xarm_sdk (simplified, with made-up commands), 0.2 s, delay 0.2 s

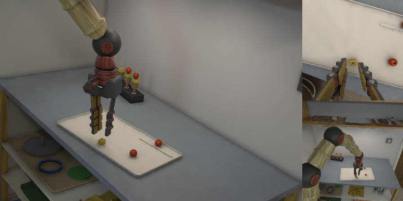R 561 -142 62, 4 3 -100, 63 -78 0, 27. Base. Camera 121 -1260 691, 43 81 -40, 90 -42 12
arm.set_servo_cartesian([561.0, -142.3, 61.8, 179.9, -3.1, 38.8])
arm.set_gripper_position(175)
base.move(0.0, 0.0, 0.0)

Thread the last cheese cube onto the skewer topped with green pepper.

arm.set_servo_cartesian([561.3, -143.6, 29.6, 180.2, -3.3, 38.7])
base.move(0.1, 0.2, 0.0)
